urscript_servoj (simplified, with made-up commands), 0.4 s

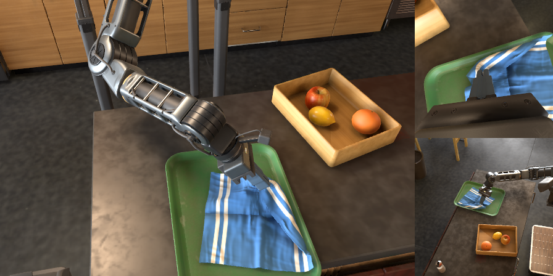R joints 52 44 -74 90 66 -72 133, 900 57 53, 25 55 -80, 94 -32 8, 2. Torso joints 478. Camera 1357 -230 750, -65 22 -72, 31 95 0
servoj([0.9041, 0.7736, -1.2986, 1.5760, 1.1598, -1.2530, 2.3153])
rq_move(249)
set_torso([0.478])

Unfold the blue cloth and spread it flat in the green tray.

servoj([0.7897, 0.8915, -1.3781, 1.6635, 0.9486, -1.3804, 2.5631])
rq_move(244)
